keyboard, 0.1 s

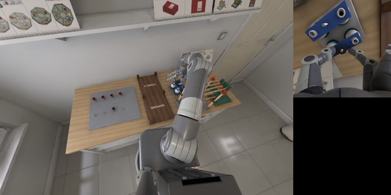R 353 812 755, 1 100 0, -99 1 16, 37, tips 0 -32 176, 30 125 157, 0 29 178, -30 125 157. Base. Head -5 57. Camera 923, 0 84 54, 100 0 0

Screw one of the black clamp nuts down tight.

> q4
